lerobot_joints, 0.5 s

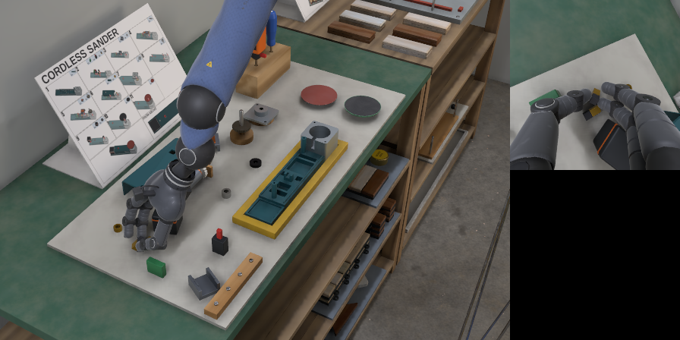R joints 89 5 -131 81 -36 -22 -144, 901 102 48, 48 12 -87, 59 -78 22, 13, tips 0 -17 176, 15 20 178, -15 16 177. Torso joints 926. Base. Camera 438 1167 1158, 15 -76 -63, -98 -19 0
{"j1.pos": 89.0, "j2.pos": 4.6, "j3.pos": -131.0, "j4.pos": 80.8, "j5.pos": -35.8, "j6.pos": -21.9, "j7.pos": -143.8, "grip.pos": 8, "thumb_x.pos": 0.0, "thumb_y.pos": -17.4, "thumb_z.pos": 176.4, "index_x.pos": 15.2, "index_y.pos": 19.9, "index_z.pos": 178.1, "middle_x.pos": -15.2, "middle_y.pos": 15.6, "middle_z.pos": 176.9, "t1.pos": 926.3, "forward.pos": 0.0, "left.pos": 0.0, "turn_left.pos": 0.0}

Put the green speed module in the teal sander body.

{"j1.pos": 89.0, "j2.pos": 4.6, "j3.pos": -131.0, "j4.pos": 80.8, "j5.pos": -35.8, "j6.pos": -21.9, "j7.pos": -143.8, "grip.pos": 13, "thumb_x.pos": 0.0, "thumb_y.pos": -21.9, "thumb_z.pos": 176.7, "index_x.pos": 15.2, "index_y.pos": 20.3, "index_z.pos": 178.4, "middle_x.pos": -15.2, "middle_y.pos": 19.6, "middle_z.pos": 176.9, "t1.pos": 926.4, "forward.pos": 0.0, "left.pos": 0.0, "turn_left.pos": 0.0}
